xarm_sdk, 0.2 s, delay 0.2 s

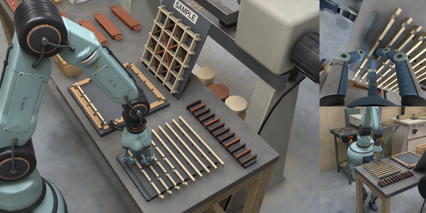R 307 -71 51, -1 -1 -100, 100 -1 -1, 20, tips 0 -18 146, 15 9 146, -15 9 146. Base. Camera -65 -781 1092, 38 59 -71, 84 -55 -1
arm.set_servo_cartesian([307.2, -70.7, 51.3, -179.6, 0.5, 89.2])
arm.set_gripper_position(120)
arm.move_thumb(0.0, -18.4, 146.1)
arm.move_index(15.4, 9.1, 146.4)
arm.move_middle(-15.3, 9.0, 146.2)
base.move(0.0, 0.0, 0.0)

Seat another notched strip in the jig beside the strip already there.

arm.set_servo_cartesian([307.8, -69.9, 35.5, -179.9, 0.1, 89.2])
arm.move_thumb(0.0, -17.7, 146.1)
arm.move_index(15.0, 9.5, 146.7)
arm.move_middle(-14.8, 9.5, 146.5)
base.move(-0.1, -0.2, 0.0)
